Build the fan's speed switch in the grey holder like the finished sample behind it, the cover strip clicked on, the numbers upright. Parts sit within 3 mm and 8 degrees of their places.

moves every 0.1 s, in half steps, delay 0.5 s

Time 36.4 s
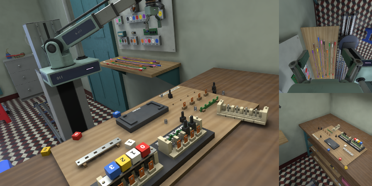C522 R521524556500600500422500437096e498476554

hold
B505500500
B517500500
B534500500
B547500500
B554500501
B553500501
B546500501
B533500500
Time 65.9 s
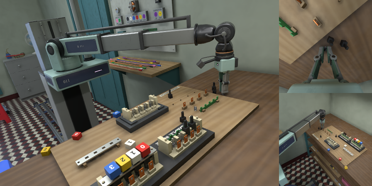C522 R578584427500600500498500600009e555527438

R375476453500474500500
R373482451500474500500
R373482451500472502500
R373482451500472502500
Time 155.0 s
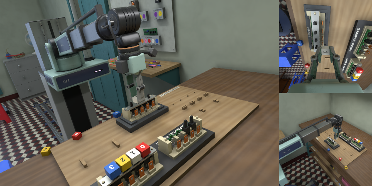C522 R492559386500600500569500427023e477506406

hold
hold
R500500500
R500502500
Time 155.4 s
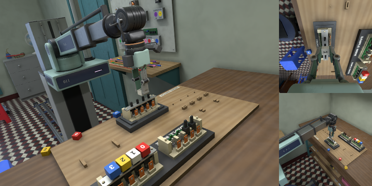C522 R495561397500600500563500423023e479507416

R500506500
R500510498500502500500
R500512498
R500512500
R500512500
R498514500
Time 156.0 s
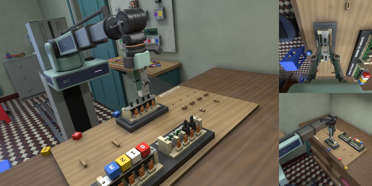C522 R495562398500600500563500423023e479508416

R500516500
R500518500
R500520500
R500522500
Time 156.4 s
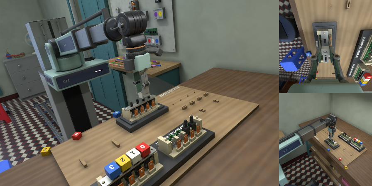C522 R495563397500600500563500422023e479509416

R500524500
hold
R500518498
hold
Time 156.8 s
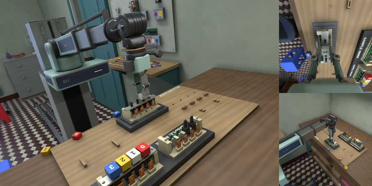C522 R495565398500600500563500422023e479511416

hold
hold
R502510500
R502504500502500500510
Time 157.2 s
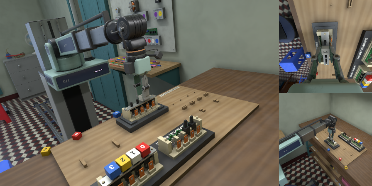C522 R495566398500600499563499422023e479512416

R502504500502500500509
hold
R500504500
R500496500
R500476500
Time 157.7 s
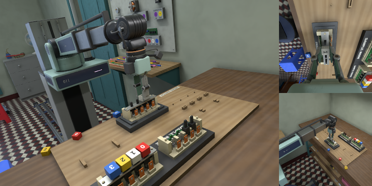C522 R495566398500600500563500422023e479511416

R494458498500502500508
R460456485498516500500
R421470470500532500500
R387494458500548500500
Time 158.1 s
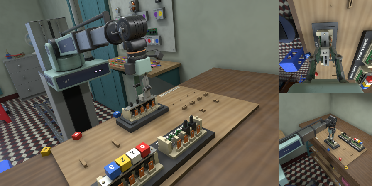C522 R495566398500600500563500422032e479512416

R373512453500558500500
R367522451500564500500
R365526451500566500500
R365526449500566500500
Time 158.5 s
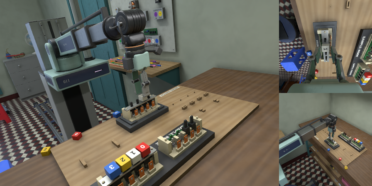C522 R492560396500600500559500419040e474506415

R367528451500566502500
R367532451500564502500
R373538453500562502500
R399548464500552502500
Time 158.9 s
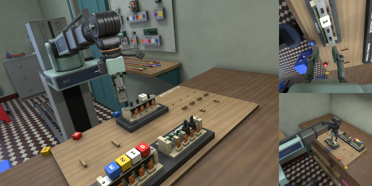C522 R474561390500600500534500406040e460508410

R431556475498540502500
R464544487498524502500
R484524494
hold
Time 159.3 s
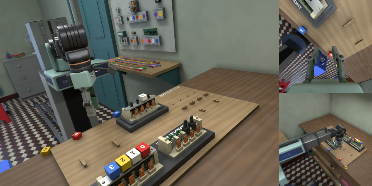C522 R451566381501600500495500400040e440512403

R500500500500500500500
R500500500
hold
R500506500
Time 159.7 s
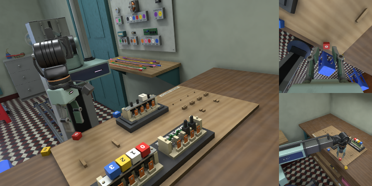C522 R437575376500600500469500405040e428519400

R502518500
R502532500
R502544500
R500540500
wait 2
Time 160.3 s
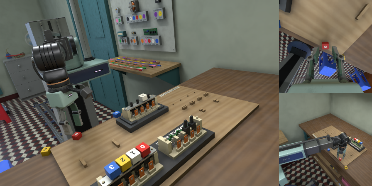C522 R436576376500600500468500405040e428520400

R500502500
R500502500500500500473
hold
hold
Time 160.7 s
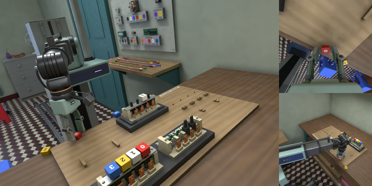C522 R437582376500600500468500405040e428525400

hold
hold
hold
hold
hold
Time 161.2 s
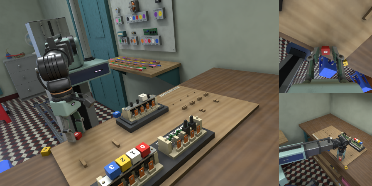C522 R437583376500600500468500405025e428526400

R518468506500488500500
R540440515500476500500
R569428527500464500500
R591436538500458500500
R605450542500456500500
R609458544502454500500
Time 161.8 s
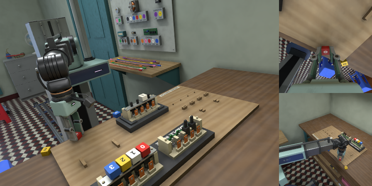C522 R437583376500600500469500405023e429525400

R607462544502454500500
R605464542502454498500
R603464542500454498500
R603464542500452498500
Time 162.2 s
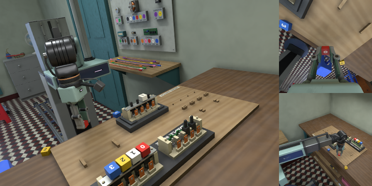C522 R446573379500600500485500401023e436518403

R603462542500452500500
R607464544500452500500
R613468544500454500500
R613476546500456498500
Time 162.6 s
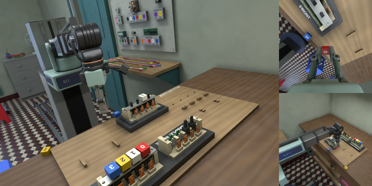C522 R466565388500600500516500401023e455510410

R593504538502462498500
R565530527502470500500
R536534515502480500500
hold
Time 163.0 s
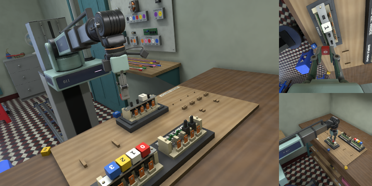C522 R484559395499600500542500409023e471505415

hold
R500502500
hold
hold
